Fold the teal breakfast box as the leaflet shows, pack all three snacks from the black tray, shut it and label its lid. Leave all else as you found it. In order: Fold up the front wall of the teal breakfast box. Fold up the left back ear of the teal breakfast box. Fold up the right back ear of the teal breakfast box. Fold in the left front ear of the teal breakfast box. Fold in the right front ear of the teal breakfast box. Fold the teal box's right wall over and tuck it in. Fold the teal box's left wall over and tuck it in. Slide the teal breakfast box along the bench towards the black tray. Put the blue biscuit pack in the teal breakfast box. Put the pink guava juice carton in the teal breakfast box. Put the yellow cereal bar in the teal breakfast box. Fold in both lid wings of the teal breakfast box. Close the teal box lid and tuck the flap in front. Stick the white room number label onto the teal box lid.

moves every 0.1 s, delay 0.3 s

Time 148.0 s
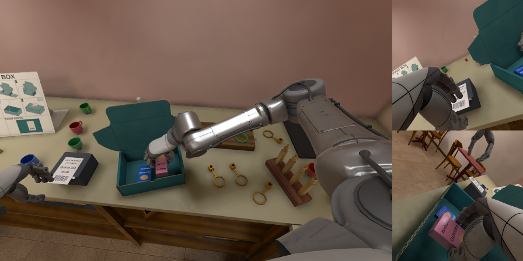C546 R464655349495599513402497483040t514522634i525578635m507579635r488579631e575578347 L384628310506598518512518402035t514475634i525424635m506423635r488423631e347565197 E478546

Rt500503500i500498500m500499500
Rt500499500i500501500m500501500r500501500
hold
R502499499i500501500m500501500r500501500
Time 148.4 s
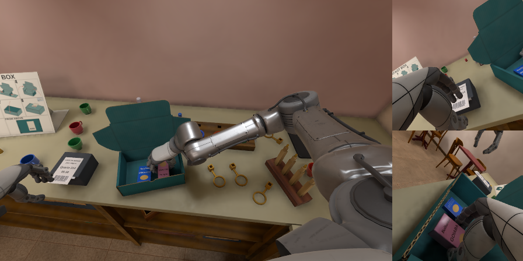C546 R464664349494599513402496483040t514522634i525578635m507579635r488579631e574584345 L384628310506598518512518402035t514475634i525424635m506423635r488423631e347565197 E478546

Rt500500499i500501500m500501500r500501500
Rt500497500i500504500m500503500r500504500
Rt499495500i500506500m500505500r500506500
Rt499496500i500504500
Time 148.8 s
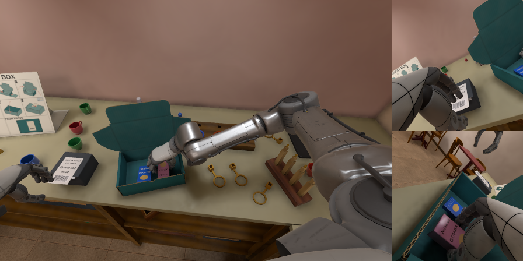C546 R465664349494599513402496483044t513520634i525580636m507580635r488580631e575584345 L384628310506598518512518402035t514475634i525424635m506423635r488423631e347565197 E478546

Rt500498500
hold
R501498499t500501500
R501492499e497490505
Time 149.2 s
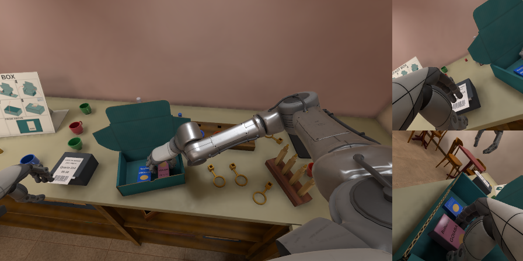C546 R465664349494599513402496483053t513516634i525585636m507585635r488585631e575584345 L384628310506598518512518402035t514475634i525424635m506423635r488423631e347565197 E478546

R501468498e501474509
R503445498e506460510
R510436499e512451508
R521441501499502499500t500502500i499498500m500498500r500498500e521455502
R538455505498512499500t500501500i499499500r500495500e538470491
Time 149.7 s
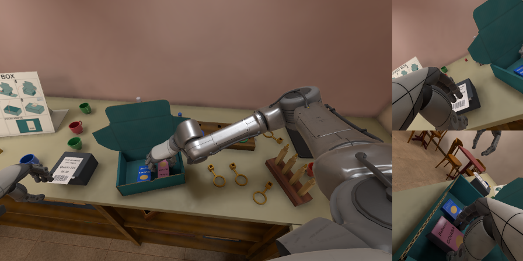C546 R465658349494599513402496483053t513516634i525585636m507585635r488586631e575579347 L384627310506598518512518402035t514475634i525424635m506423635r488423631e347564197 E478546

R552469510498522499500t500505500i499497500e551484481
R561482513497529499500t500501500i500498500m500498500r500499500e554493474
R564490515497533500500i500499500m500499500r500499500e553497469
R564493517497535500500t500506499i500496499m500497499e549496467
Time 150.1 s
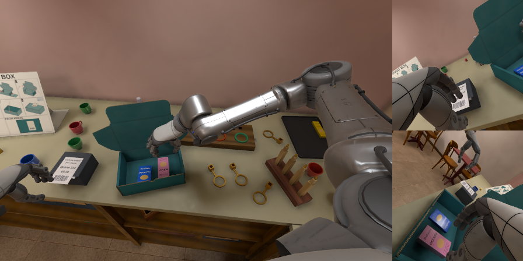C546 R474634350495599513400497491050t513517634i525584636m507584635r488584631e586562347 L384628310506598519512518402035t514475634i525424635m506423635r488423631e347565197 E478546

R564494518497535500500t500501500i500498500m500498500e543492467
R563495520497535500500t500502500i500498500e536488469
R562496522498535500500t500507499i500496500m500497500e530484472
R562497524498535500500t500500501i501500500m500499500
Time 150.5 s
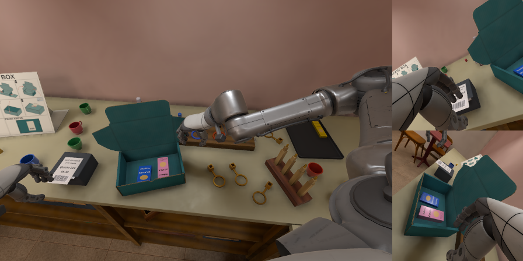C546 R499628357501600510407497537046t514520634i524582635m507582635r488582631e609560334 L384627310506598519512518402035t514475634i525424635m506423635r488423631e347564197 E478546

R562497525498535501500t500499500
R562496526498536501500i500502500m500501500
R562496526498535501500
R562496526499535502500t500499500
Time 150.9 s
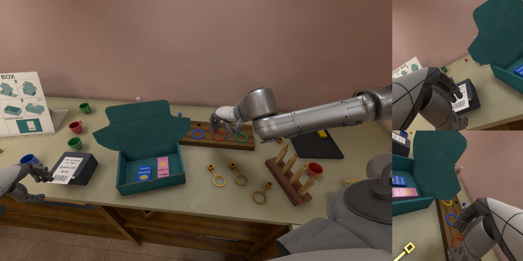C546 R526626366503600504437498578037t514525634i525578635m507579635r488581631e623553320 L384627310506598518512518402035t514475634i525424635m506423635r488423631e347564197 E478546

R562497525499535502500
R563498524499535502500
R563500523500535502500e504489492
R564504521501536501500e502493496
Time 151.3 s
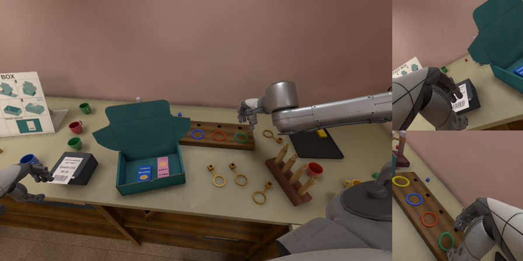C546 R549625376501600500478500598042t514522634i525580635m507580635r488581631e630545311 L384627310506598518512518402035t514475634i525424635m506423635r488423631e346564197 E478546

R564507519501536501500
R564511517501535502500
R564513515501535502500
R564515514501535501500
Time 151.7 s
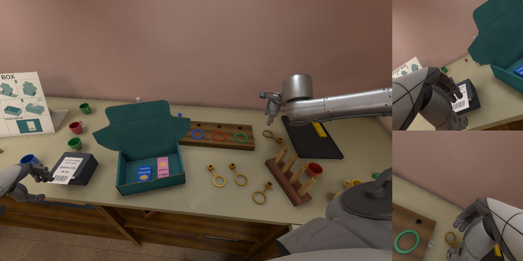C546 R578625387496600500536502593042t514521634i525580635m507580635r488581631e632540307 L384628310506598518512518402035t514475634i525424635m506423635r488423631e346565197 E478546

R563515514502535501500
R563515513502536501500
R563515513502536501500
R563515513503535500500e489522518
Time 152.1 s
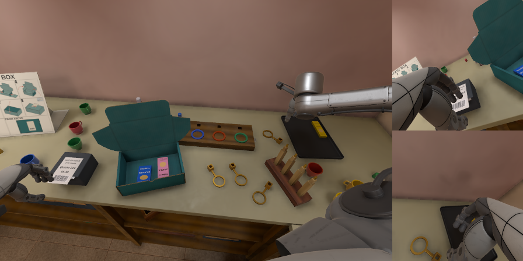C546 R605631394493600503577503563042t514521634i525580635m507580635r488581631e632542307 L384628310506598518512518402035t514475634i525424635m506423635r488423631e346565197 E478546

R562515513503532499500
R562515513502522499500
R556514511501512499500
R534507505501505499500
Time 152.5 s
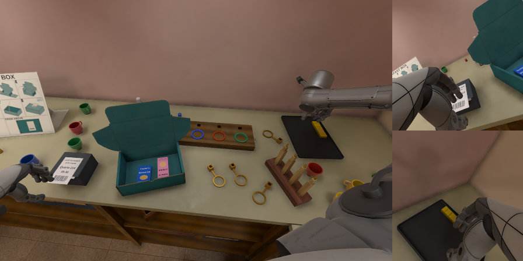C546 R632638401493599510599505516042t514521634i525580635m507580635r488581631e630549312 L384628310506598518512518402035t514475634i525424635m506423635r488423631e346565197 E478546

R512501500
hold
hold
hold
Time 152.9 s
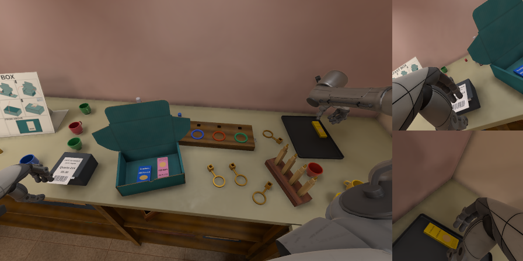C546 R653643406495599512600506495043t514521634i525580635m507580635r488581631e625558317 L384628310506598518512518402035t514475634i525424635m506423635r488423631e346565197 E478546

hold
R500500500
R500500500
hold
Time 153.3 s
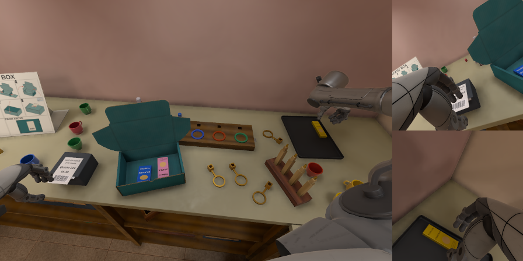C546 R654643406496599513600505495043t514521634i525580635m507580635r488581631e626559317 L384628310506598518512518402035t514475634i525424635m506423635r488423631e346565197 E478546

hold
R507512505498501499500i500501500
R513526511495501498500
R510534511494500498500
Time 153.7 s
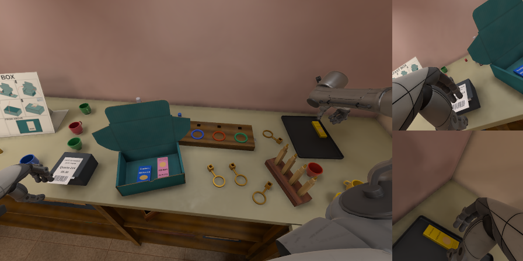C546 R654644406496599512600504495043t514521634i525580635m507580635r488581631e625559317 L384628310506598518512518402035t514475634i525424635m506423635r488423631e346565197 E478546

R506534506495500498500
R502528501497500498500
R499519499
R497509498
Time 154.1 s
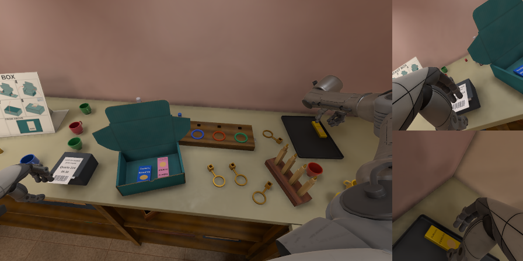C546 R658653410497600506600503494043t514521634i525581635m507580635r488581631e617570325 L384628310506598518512518402035t514475634i525424635m506423635r488423631e346565197 E478546

R494502498
R492499499
R492499499t500502500i500499500m500498500r500498500
R497502499m499500500r500497500
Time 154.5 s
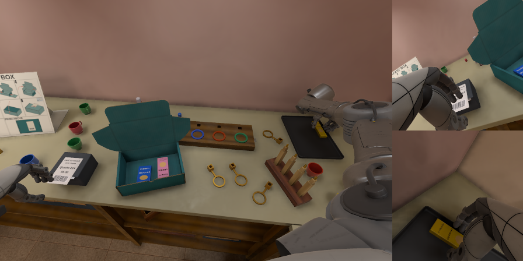C546 R658663410499600503600501494043t514521634i525581635m507580635r488581631e609580329 L384628310506598518512518402035t514475634i525424635m506423635r488423631e346565197 E478546

R502505498t500506499i500497500m500499500r500494500
R503504498t501508499i500495500m500498500
R503502498t500509498i500495499m500497499r500496500
Rt500508499i500495499m500497500r500497500
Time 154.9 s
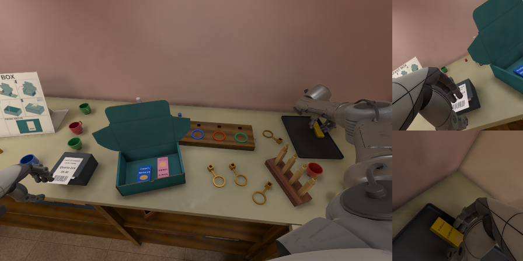C546 R656663410499600504600501494041t514522634i525580635m507579635r488580631e609580328 L384628310506598518512518402035t514475634i525424635m506423635r488423631e346565197 E478546

Rt500508499i500495499m500497500r500497500
Rt500508499i499495499
R500499499t500510498i499493499m500496499
R499493499t500510497i499492499m500496499r500497499
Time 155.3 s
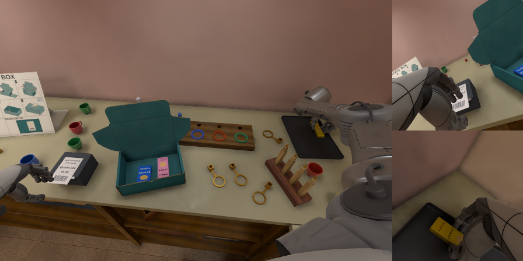C546 R657665410499600503600501494030t515530633i525576635m506576634r488574631e608581329 L384628310506598518512518402035t514475634i525424635m506423635r488423631e346565197 E478546

R498483498t500511497m500496499e511484497
R495464496t500511497e522468492
R491451494t500511497r500499500e525460489
R493463495t500512497
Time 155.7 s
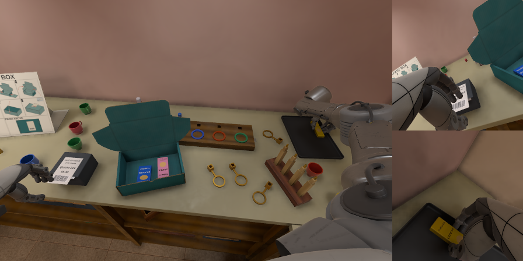C546 R657664410499600503600501494028t515531633i524575635m507574635r488573631e608581329 L384628310506598518512518402035t514475634i525424635m506423635r488423631e346565197 E478546

Rt500512497
Rt500511497r500498499
Rt500511497
R495497498500499500500t500511497
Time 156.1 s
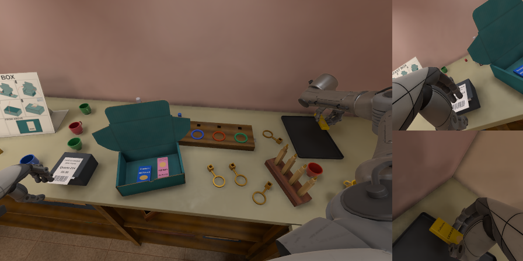C546 R655649409500600504600500494027t515530633i524574635m507574635r488573631e618567325 L384628310506598519512518402035t514475634i525424635m506423635r488423631e346565197 E478546

R474489491500492500500t500511497r500499500
R452482484500484500500t500511497
R441478481500476501500t500511497
R439479481500470501500t500511497
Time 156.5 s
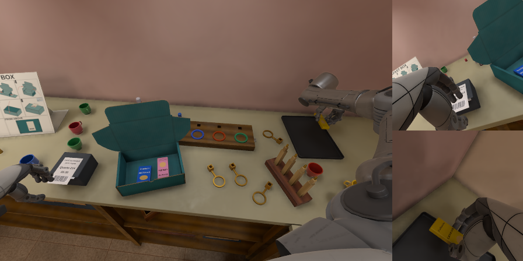C546 R654649409499600503600501494027t515530633i524574635m507574635r488573631e618566324 L384628310506598518512517402035t514475634i525424635m506423635r488423631e346565197 E478546

R439480482500468501500t500511497
R438480483499467501500t500511497
R439480482499467501500t500511497e507475487
R439480482499467502500t500511497
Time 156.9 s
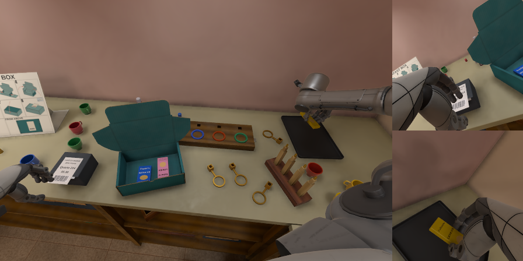C546 R631641403499600504596500527027t515530633i524574635m507574635r488573631e628553314 L384628310506598518512518402035t514475634i525424635m506423635r488423631e346565197 E478546

R439479482499467502500t500511497
R439480481500467501500t500511497
R438483481500467501500t499511497
R438486480499467501500t499511497
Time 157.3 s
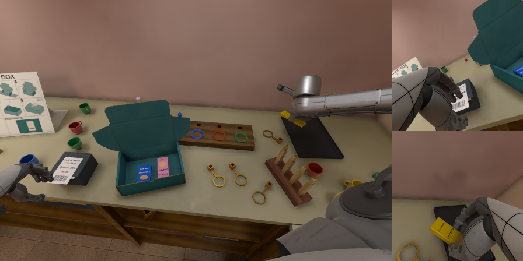C546 R604632395498600502572500569027t515531633i524574635m507574635r488573631e631543308 L384627310506598518512518402035t514475634i525424635m506423635r488423631e346564197 E478546

R439491478499466501500t499511497
R439496476500466501500t499511497
R439500474500467501500t499511497
R439502474500467501500t499511497e493512514
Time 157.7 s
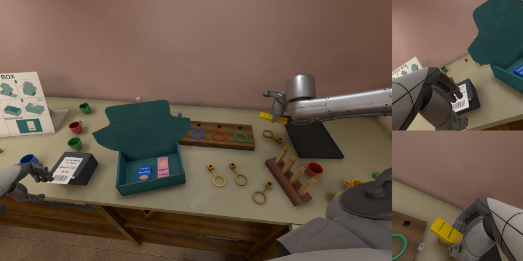C546 R578625388497600500531501595027t515531633i524574635m507574635r488573631e632540307 L384627310506598518512518402035t514475634i525424635m506423635r488423631e346564197 E478546

R438502474499467501500t499511497e489513519
R438502474499467501500t499511497
R439503473500467501500t499511497
R439502473500466501500t499511497
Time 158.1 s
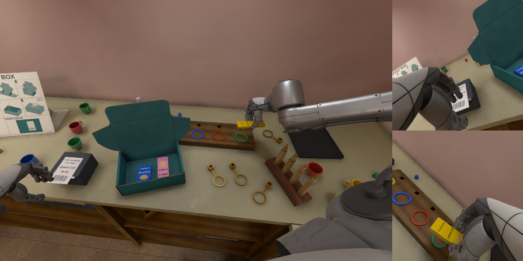C546 R552625377498600499483501598027t515531633i524574635m507574635r488573631e630543310 L384627310506598518512518402035t514475634i525424635m506423635r488423631e346565197 E478546

R438502474500466501500t499511497
R438502475500467501500t499511497
R437503477499467501500t499511497e459513537
R437503479499467501500t499511497i500493498e453508538
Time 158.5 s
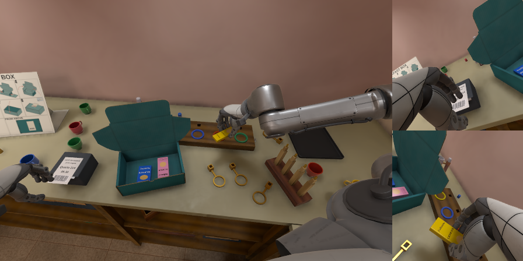C546 R526627366499600497438502578027t515531633i524574635m507574635r488573631e624551320 L384628310506598518512518402035t514475634i525424635m506423635r488423631e346565197 E478546

R436503481500467501500t499511497e446505538
R436504482500468501500t499511497e441502536
R436503482500473501500t499511498e437502532
R437503482500479501500t499511498e434503527
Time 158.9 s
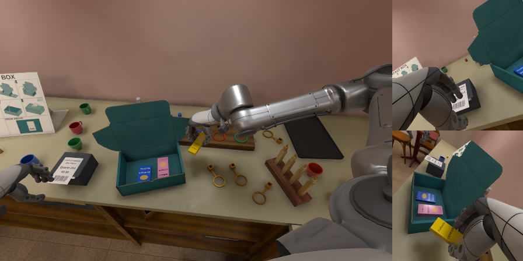C546 R499629356500600496408502540027t515530633i524574635m507574635r488573631e607557335 L384628310506598518512518402035t514475634i525424635m506423635r488423631e347565197 E478546

R437504482500488501500t499512497
R439507483t499513497m500496500
R445519486t499513497i499493499
R455534491t499513497
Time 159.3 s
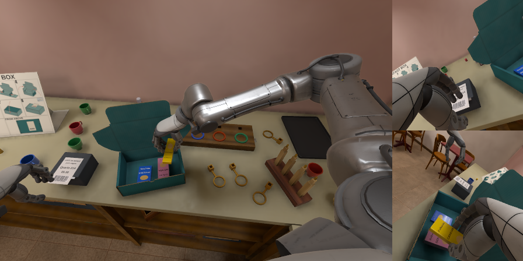C546 R471631349502600496400502500027t515530634i525574635m507574635r488573631e581558349 L384628310506598518512518402035t514475634i525424635m506423635r488423631e347565197 E478546

R474549497t499513497
R491557503t499512496
R501546504t499512496
R503529501t499512496e497519494
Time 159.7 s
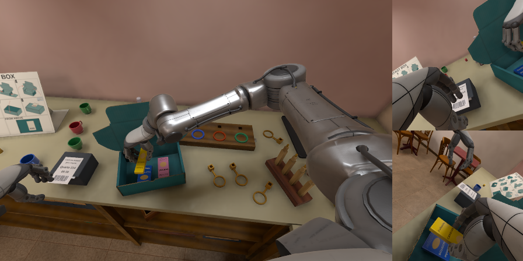C546 R449637343502600496400502496027t515531634i525574635m507574636r488573631e558569352 L384628310506598518512518402035t514475634i525424635m506423635r488423631e347564197 E478546

R502516500t499512496e497509497
R501508500t499509498i500494499m500497499
R502503500t500503500i500498500m500499500r500499500
Rt500499500i500501500m500501500r500501500
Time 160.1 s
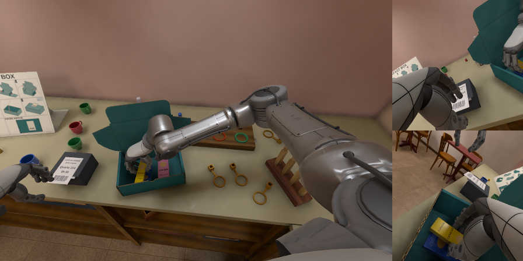C546 R444659344501600496400501496027t515531633i525574635m507574636r488573631e553582349 L384628310506598518512518402035t514475634i525424635m506423635r488423631e347564197 E478546

hold
Ri500501500m500501500r500502500
Rt500499500i500501500m500501500
Rt500497500i500503500m500503500r500503500
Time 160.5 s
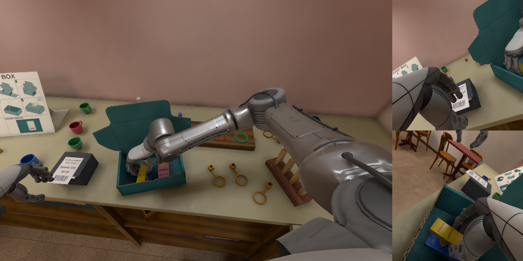C546 R444661344501600496400501496029t515529634i525575636m507574636r488574631e553584349 L384628310506598518512518402035t514475634i525424635m506423635r488423631e347564197 E478546

Rt499493500i500506500m500506500r500506500
Ri500505500r500506500
Ri500502500
hold
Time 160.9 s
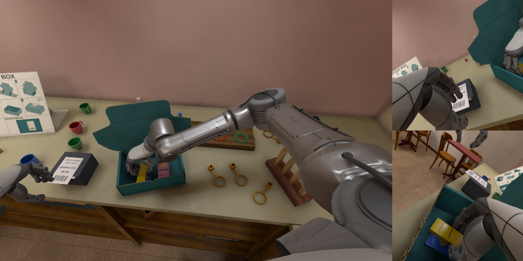C546 R444661344501600496400501497032t515528634i525577636m507576636r488576631e553584349 L384628310506598518512518402035t514475634i525424635m506423635r488423631e347565197 E478546

Rt500499501
R501499499
hold
R501498499
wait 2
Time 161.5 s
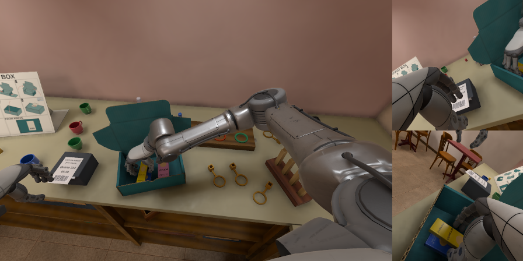C546 R444661344501600496400501497044t514521634i525581636m507581636r488582631e553584349 L384628310506598518512518402035t514475634i525424635m506423635r488423631e347565197 E478546

hold
hold
hold
R502498500
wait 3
R501474498
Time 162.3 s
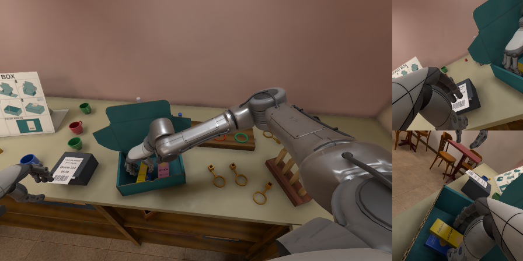C546 R445660344501600496400501497044t514521634i525581636m507581636r488582631e553583349 L384628310506598518512518402035t514475634i525424635m506423635r488423631e347565197 E478546

R503449496
R509440496502504503500
R518444497504508506500t500503500i500497500m500497500r500498500
R535456500505511509500t501506500i500494500m500494500r500494500
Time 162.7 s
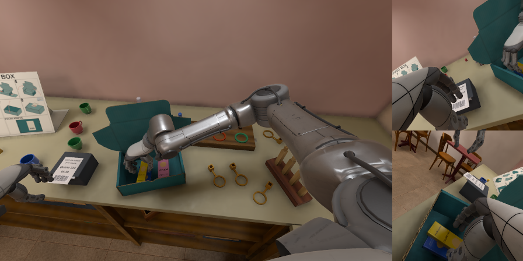C546 R445653344501600496400501497044t514521634i525581636m507581636r488582631e554581349 L384628310506598518512518402035t514475634i525424635m506423635r488423631e347565197 E478546

R550469503506513512500i500494500
R559482505507515513500t501505500i500494500m500494500r500495500
R558490505507514512500t501505500i500495500m500494500r500495500
R537496502504509507500t500504499i500497499m500498499r500495500
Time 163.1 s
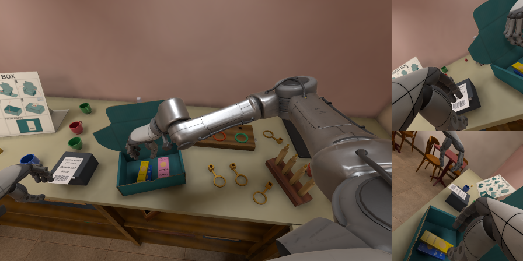C546 R452633344493600502401492507039t514523634i525578636m507579636r488580631e569574350 L384628310507598519512518402035t514475634i525424635m506423635r488423631e347565197 E478546

R513499500t500501500i500498500m500498500r500499500
Rt500501500m500499500r500499500
hold
hold
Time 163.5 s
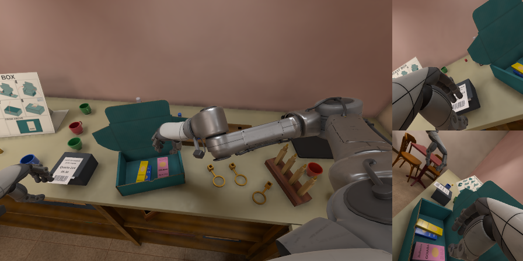C546 R472627346478596514406475524025t515530634i525571635m507572635r488572631e595582338 L384627310506598519512518402035t514475634i525424635m506423635r488423631e346565197 E478546

hold
hold
R502499499
hold
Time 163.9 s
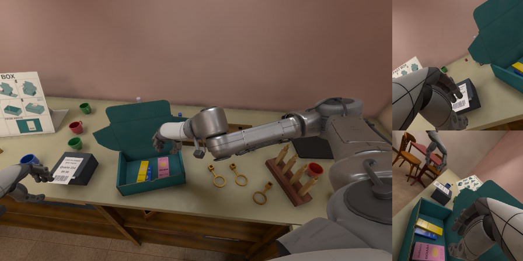C546 R473628346478597514406476524024t515530634i525571636m507571636r488572631e596582337 L384628310506598518512518402035t514475634i525424635m506423635r488423631e347565197 E478546

hold
hold
B499501499
B493505495
B482514486
